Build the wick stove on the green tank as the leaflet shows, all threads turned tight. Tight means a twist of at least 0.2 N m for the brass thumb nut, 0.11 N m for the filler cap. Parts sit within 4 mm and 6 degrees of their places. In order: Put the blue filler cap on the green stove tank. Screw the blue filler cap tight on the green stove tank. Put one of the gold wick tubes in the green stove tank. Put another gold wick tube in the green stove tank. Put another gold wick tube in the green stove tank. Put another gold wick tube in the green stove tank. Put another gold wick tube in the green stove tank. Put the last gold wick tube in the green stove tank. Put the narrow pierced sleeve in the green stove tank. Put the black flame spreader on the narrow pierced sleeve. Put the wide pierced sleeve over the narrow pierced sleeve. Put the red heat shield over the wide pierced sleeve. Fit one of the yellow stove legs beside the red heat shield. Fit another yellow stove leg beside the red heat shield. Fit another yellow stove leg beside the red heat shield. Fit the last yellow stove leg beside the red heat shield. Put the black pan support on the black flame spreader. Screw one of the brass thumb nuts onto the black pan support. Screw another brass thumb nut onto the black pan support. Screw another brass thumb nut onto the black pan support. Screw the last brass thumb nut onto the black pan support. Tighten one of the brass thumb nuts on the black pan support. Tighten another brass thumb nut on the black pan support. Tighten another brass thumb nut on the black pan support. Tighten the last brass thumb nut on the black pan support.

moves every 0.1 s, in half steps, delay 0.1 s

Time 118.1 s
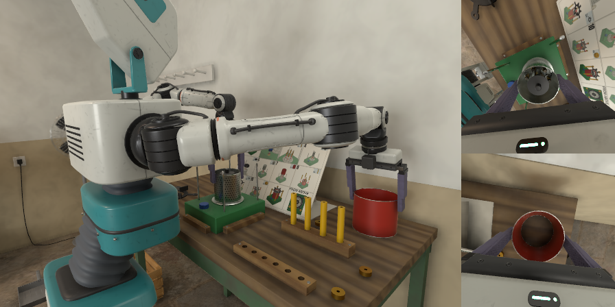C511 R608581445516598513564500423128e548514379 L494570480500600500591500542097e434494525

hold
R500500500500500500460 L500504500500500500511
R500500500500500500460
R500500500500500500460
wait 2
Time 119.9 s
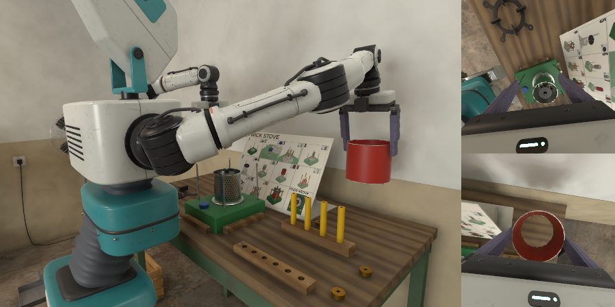C511 R599540448517598513564499423123e544497383 L478545498500600499587500549108e414486531

R401476527e495478480 L431548561502490502500
R399486529e493480484 L434562551500490502500
R396490531 L436570543500490502500
R396490531 L438574539500490500500
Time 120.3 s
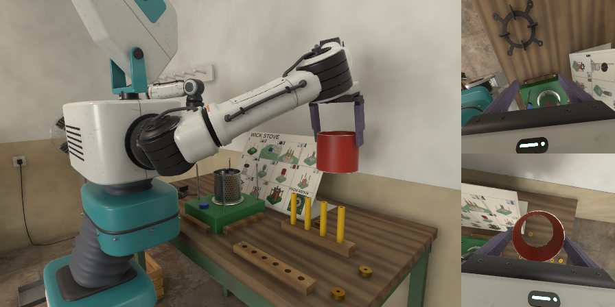C511 R577535454517598513564499423123e543491378 L463556511500600500583500556108e395494537

R396490531 L438576539500490500500
R397490529 L438576539500492502500
R397490529 L438576537502492502500
R399488529500500502500 L440574535502490500500
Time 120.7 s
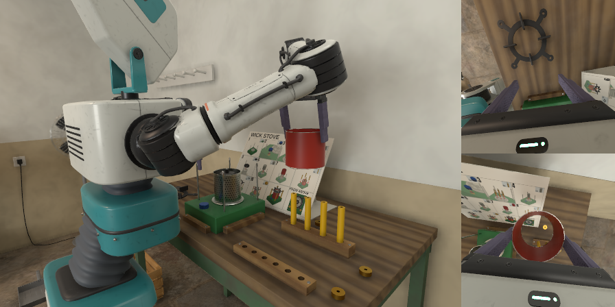C511 R554533461517598513564499423123e541488380 L450573520500600499579500561108e379506539

R397488529 L444572533500492500500
R396490531e476472535 L459564526500494500500
R398490531 L479552513
R399488529 L494534504
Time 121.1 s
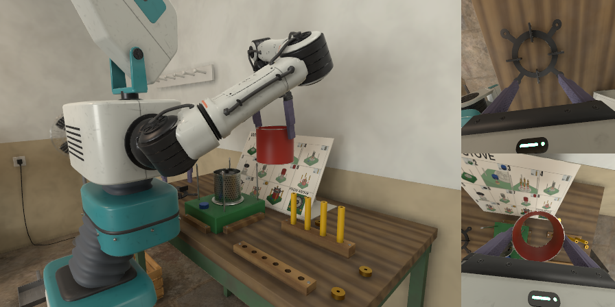C511 R532530468516598513564499423123e537482387 L439588526500600499575500566108e366515537

R399488529
R397490529 Le504492500
R397490529 L500500500
R407502528
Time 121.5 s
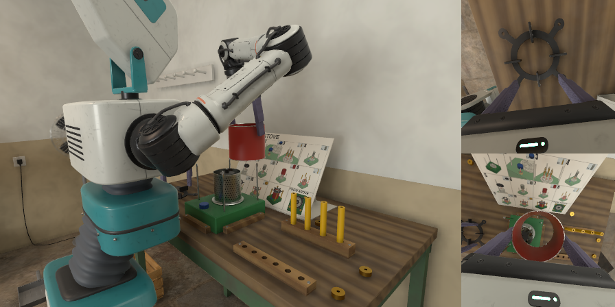C511 R509528475516598513564499423123e530477398 L439591526500600500575500566108e365515537

R425526523 L500500500
R449540516
R478542507
R494532502
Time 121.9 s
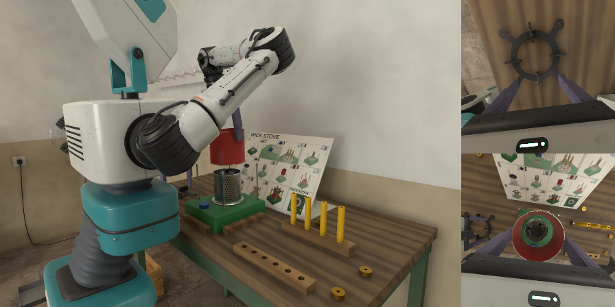C511 R495534480516598513564499423123e523475407 L439591526500600500575500566108e365515537

R500516500
hold
hold
R500502498 L500500500500500500460
R498506498 L500500500500500500460
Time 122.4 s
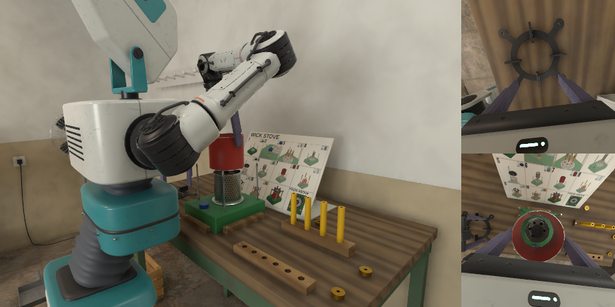C511 R494537480516598513564500423123e524477408 L439591526500600500575500566108e365515537

R498520500 L500500500500500500460
R500536500
R500552500 L500500500500500500460
R500562500 L500500500500500500460
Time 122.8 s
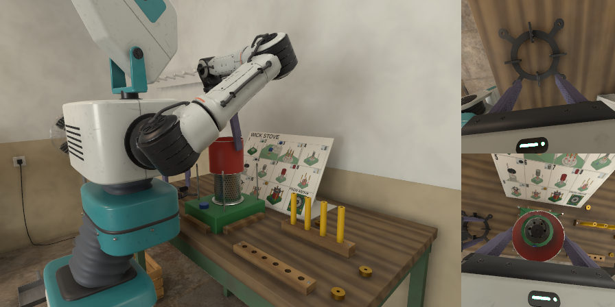C511 R494542480516598513564500423123e525478408 L439591526500600500575500566080e365515537

R500564500 L500500500500500500462
R500564500
R500562500
R500558498e504516508
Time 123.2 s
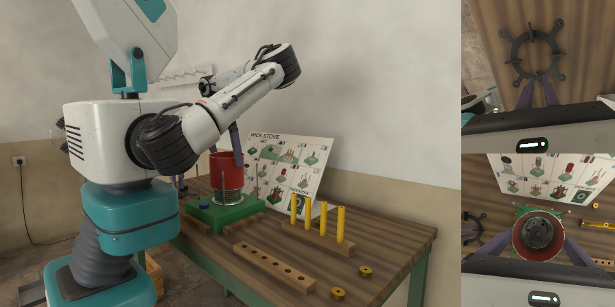C511 R494556480516598513564500423123e528484410 L439591526500600500575500566024e365515537

R500544500
R498530500
R500520500
R500516500
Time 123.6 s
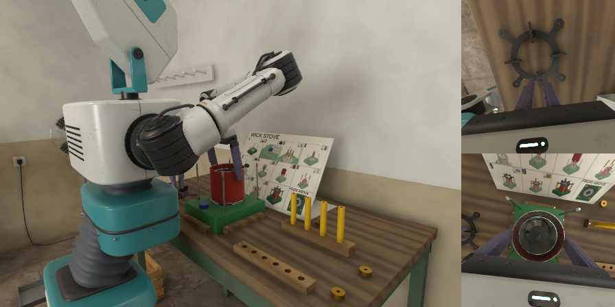C511 R494566480516598513564500423123e528487412 L439591526500600500575500566024e365515537

R500508500
hold
hold
R500504500502500500510
hold
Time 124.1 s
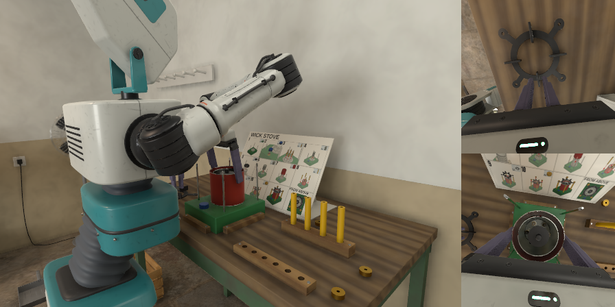C511 R494568480516598513564500423123e529488413 L439591526500600500575500566024e365515537

hold
hold
hold
hold
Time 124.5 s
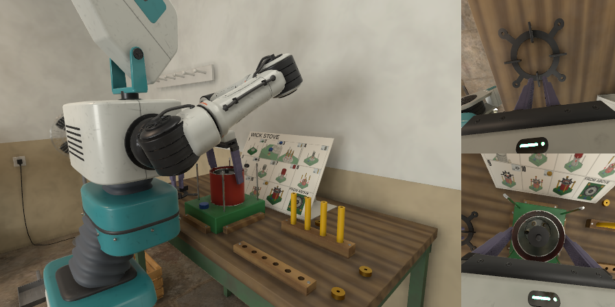C511 R494568480516598513564500423128e529488413 L439591526500600500575500566024e365515537

R500488500
R500468500
R502444500
R500420500
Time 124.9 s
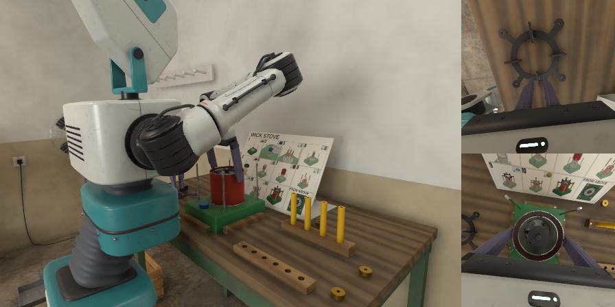C511 R494565480516598514564500423128e529487412 L439591526500600500575500566024e365515537

R504408496498500500500
R515408489498500502500
R531426477498500504500
R552454464496500504500
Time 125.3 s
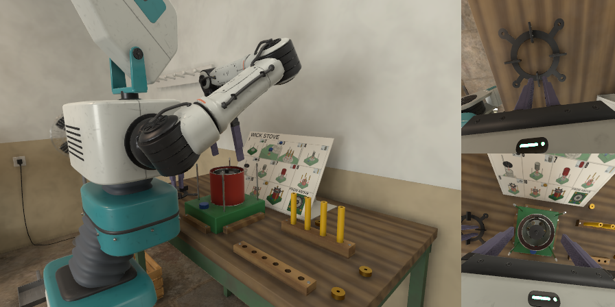C511 R496546478515598513564500423128e527480407 L439591526500600500575500566024e365515537

R566488453494500506500
R573518447494500506500
R577536446494500506500
R577540446494500506500
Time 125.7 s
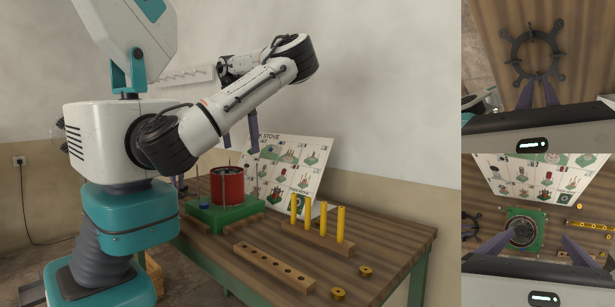C511 R509542469511599510564500423128e535482395 L439591526500600500575500566024e365515537

R575542445494500508500
R575542445494502506500e527534439
R577542446492502506500e521530441
R575542445492500506500
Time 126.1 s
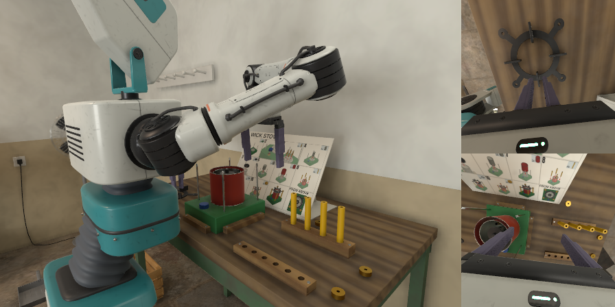C511 R525551456506600506564501423128e542491381 L439591526500600500575500566024e365515537

R573542447494500506500
R568542451496500506500
R550542464496500504500
R525540483
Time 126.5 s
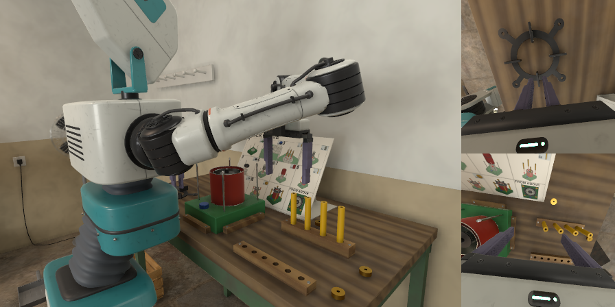C511 R541561445500600501564501423128e545498369 L439591526500600500575500566024e365515537

R508528496
R502512498
hold
hold
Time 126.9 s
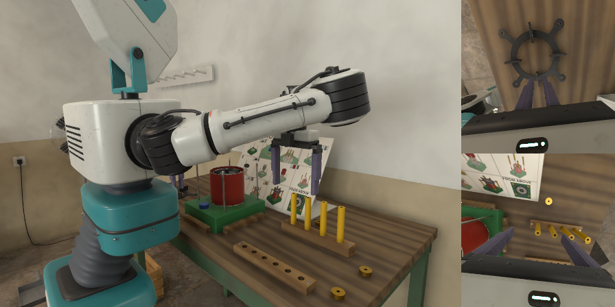C511 R545567442500600500564500423128e546502367 L439591526500600500575500566024e365515537

hold
R500500502500500500460
R500500500500500500460
R500500500500500500460
hold
R500500500500500500460
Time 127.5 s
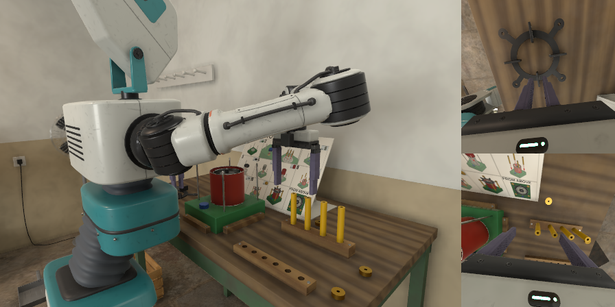C511 R545567442500600500564500423107e546502367 L439591526500600500575500566024e365515537

R500500500500500500460
R500500500500500500460
hold
hold
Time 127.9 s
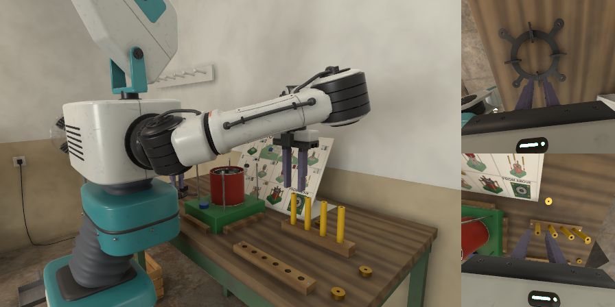C511 R545567442500600500564500423031e546502367 L439591526500600500575500566024e365515537

hold
R498508500
R498524500
R500540500
R500554500
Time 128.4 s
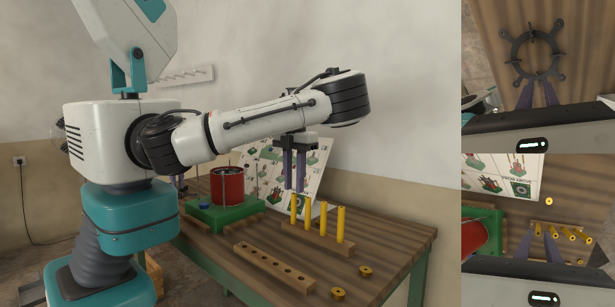C511 R544569442500600500564500423031e546503367 L439591526500600500575500566024e365515537

R500562500e504518502
R500564500
R500554500
R500540500
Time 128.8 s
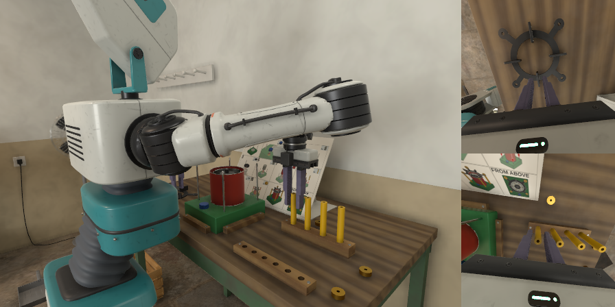C511 R544582442500600500564500423031e547507368 L439591526500600500575500566024e365515537

R500524500
hold
hold
hold
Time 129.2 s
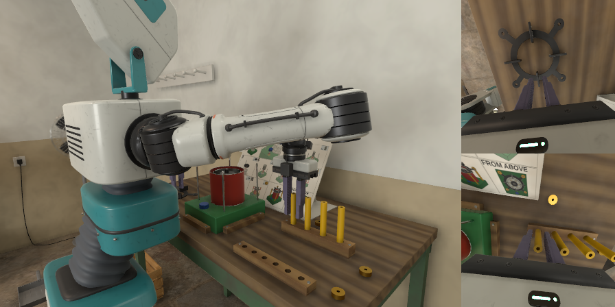C511 R544588442500600500564500423031e548510368 L439591526500600500575500566024e365515537

R500500500500500500469
hold
hold
hold
hold
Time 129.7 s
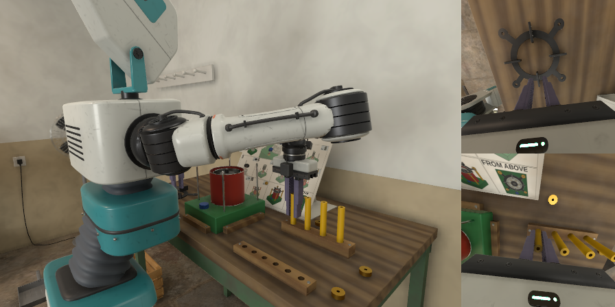C511 R544588442500600500564500423016e548510368 L439591526500600500575500566024e365515537

hold
R500488500
R500466500
R498440500
R494414502
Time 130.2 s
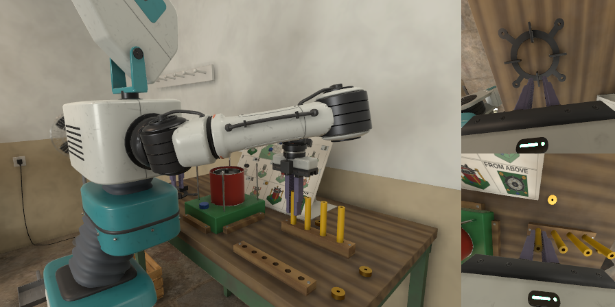C511 R544585442500600500564500423016e548508368 L439591526500600500575500566024e365515537

R482404509
R467404518e489452522
R449416526e486452533
R430430535e486458545
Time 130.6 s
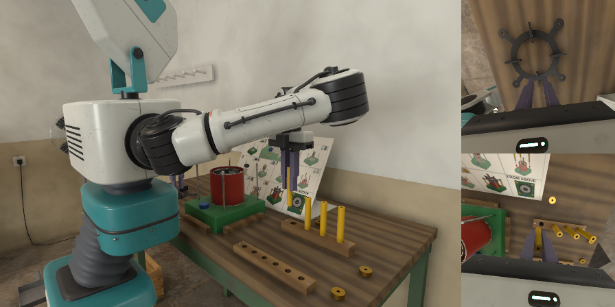C511 R540565444500600500564500423016e546500369 L439591526500600500575500566024e365515537

R418446540e483462555
R412460544e481464561
R410466546e477466563
R410468546
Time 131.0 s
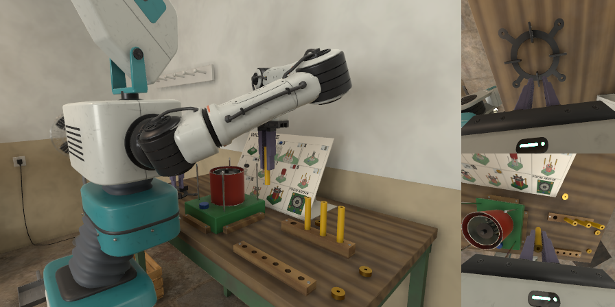C511 R523552453501600500564499423016e542491381 L439591526500600500575500566024e365515537

R410468546
R408468546
R408468546
R410468546
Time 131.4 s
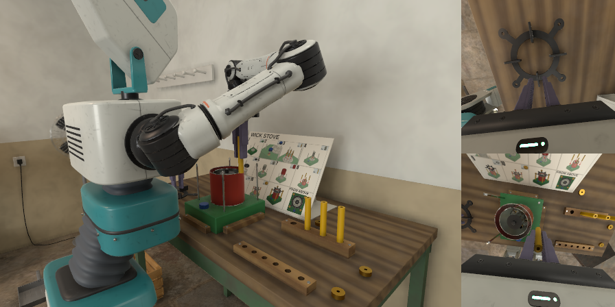C511 R503545463501600500564499423016e535484396 L439591526500600500575500566024e365515537

R410468546
R408466546
R410468544
R414470544
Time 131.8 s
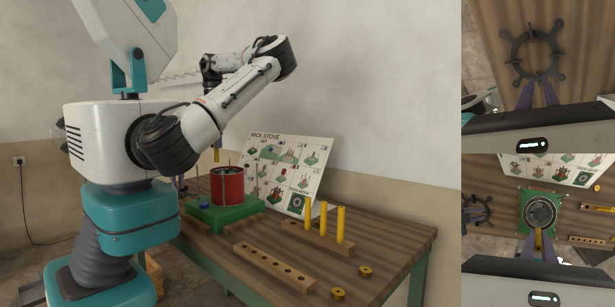C511 R483538474501600500564499423016e523478411 L439591526500600500575500566024e365515537

R432482535
R459502522
R481512511
R494508504
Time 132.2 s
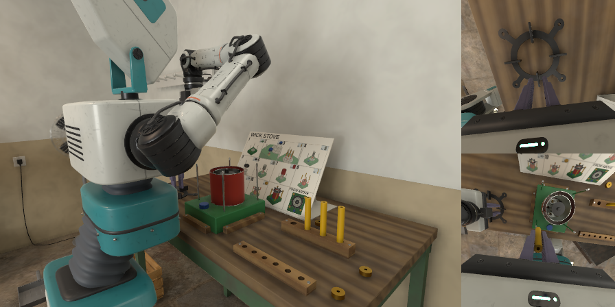C511 R468534481501600500564499423016e511476421 L439591526500600500575500566024e365515537

hold
hold
hold
R500510500
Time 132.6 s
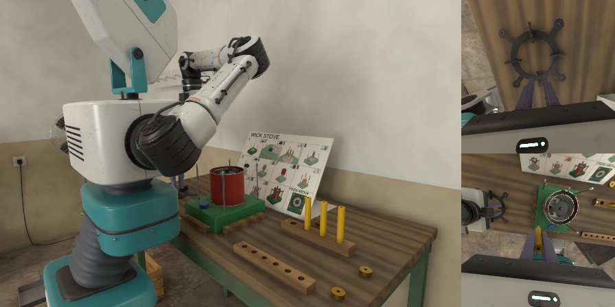C511 R467535482500600500564500423016e511476421 L439591526500600500575500566024e365515537

R500520498
R500528498
R500530500
R500526500
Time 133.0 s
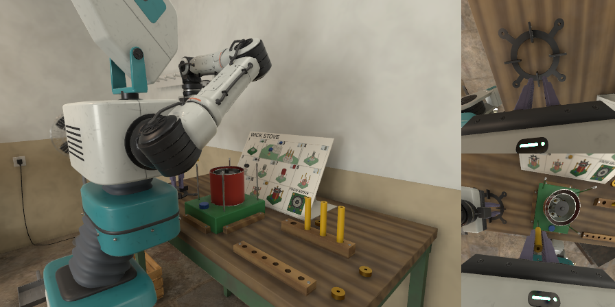C511 R467540482500600500564500423016e512477422 L439591526500600500575500566024e365515537

R500520500
R500518500
R500516500
R500510500
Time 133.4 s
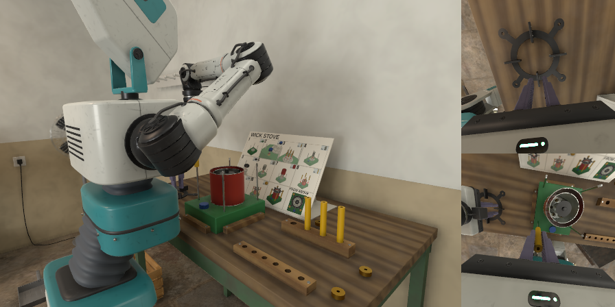C511 R467545482500600500564500423016e513479422 L439591526500600500575500566024e365515537

hold
hold
hold
R500520500
R500542500
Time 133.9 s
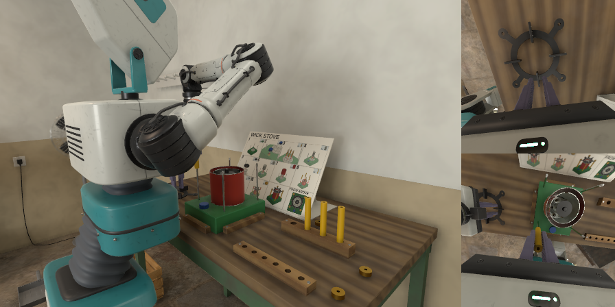C511 R467546482500600500564500423016e514480422 L439591526500600500575500566024e365515537

R500564500
R500576500
R500582500e507526512
R500578500
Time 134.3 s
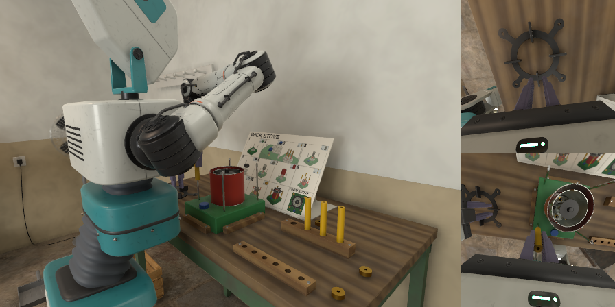C511 R467559482500600500564500423016e516485425 L439591526500600500575500566024e365515537

R500566500
R500552500
R500532500
R500516500
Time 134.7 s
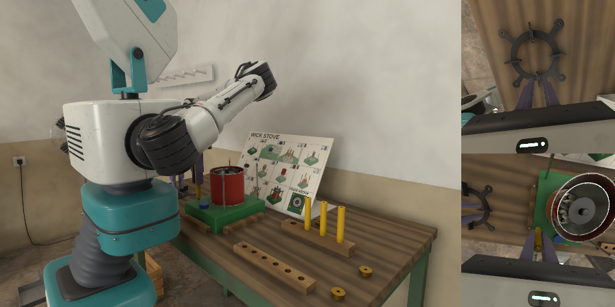C511 R467574482500600500564500423016e516490427 L439591526500600500575500566024e365515537

hold
R500502500
hold
hold
R500502500500500500515
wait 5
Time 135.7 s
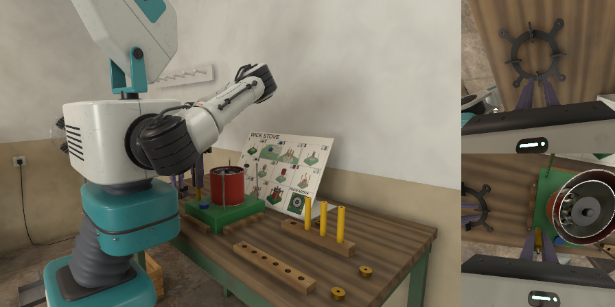C511 R467576482500600500564500423016e516491428 L439591526500600500575500566024e365515537

hold
hold
R500488500
R500468500
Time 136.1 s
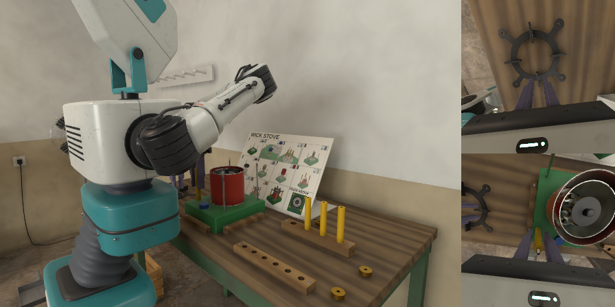C511 R467576482500600500564500423031e516491428 L439591526500600500575500566024e365515537

R502442500
R500418500
R506404496
R516400491
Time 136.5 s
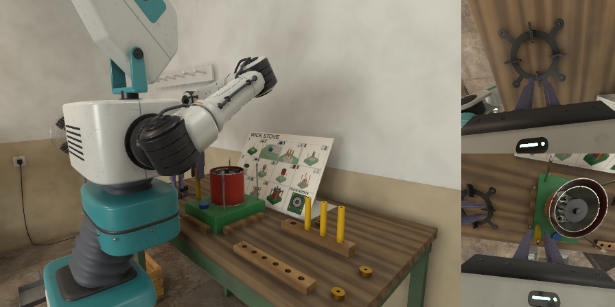C511 R467564482500600500564500423031e516486425 L439591526500600500575500566024e365515537

R535410482500498498500
R558430469502494496500
R576456458504492496500
R588482450504492496500
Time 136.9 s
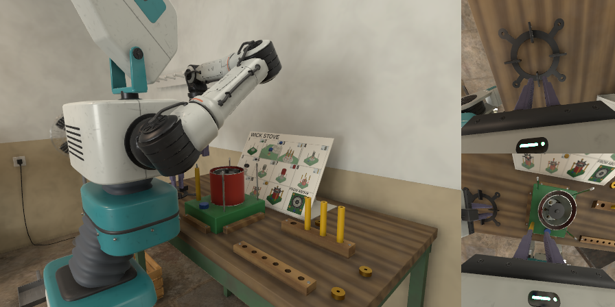C511 R475545477502600502566500425031e519478416 L439591526500600500575500566024e365515537

R593498448502492496500
R593504448502492496500
R592506450504492494500
R590506450504492494500
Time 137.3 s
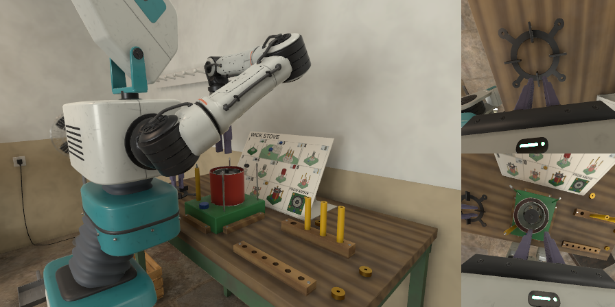C511 R495542466504600505570501429031e532480399 L439591526500600500575500566024e365515537

R591506448502492494500
R593506448502492494500e528522415
R592506450504492494500e522524415
R592504450504494496500e518530417
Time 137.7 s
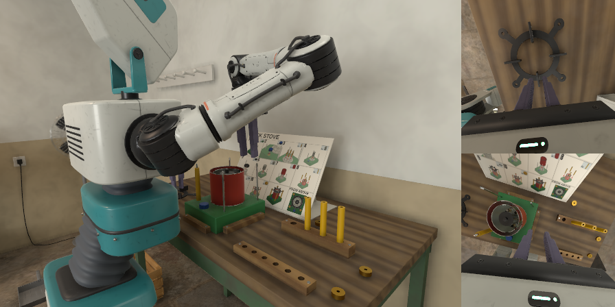C511 R515544454507599509575500434031e540486380 L439591526500600500575500566024e365515537

R592504450504492496500e514532421
R590506450504492494500
R588518450504494494500
R584532452504494496500
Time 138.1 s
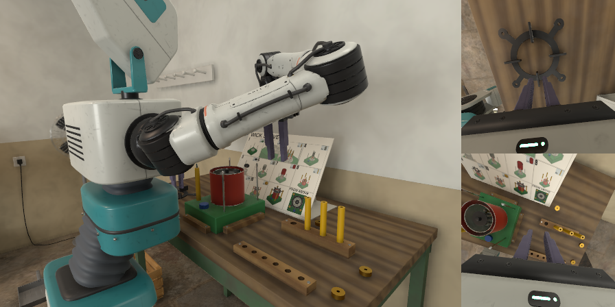C511 R535545443510599514579501438031e543493362 L439591526500600500575500566024e365515537

R572552459502494496500
R555576471502494496500
R533592484
R514600493
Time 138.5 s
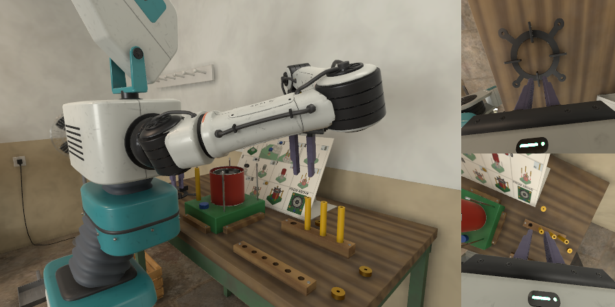C511 R551556434511598517582501442031e543503349 L439591526500600500575500566024e365515537

R504600498e502528492
R500598500e502524494
R500582500
R500560500
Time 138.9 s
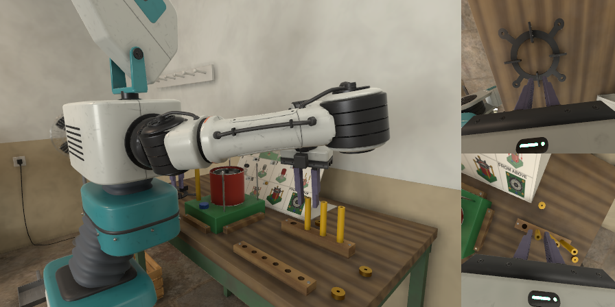C511 R553579433512598517582500442031e544510347 L439591526500600500575500566024e365515537

R500534500
R500514500
hold
hold
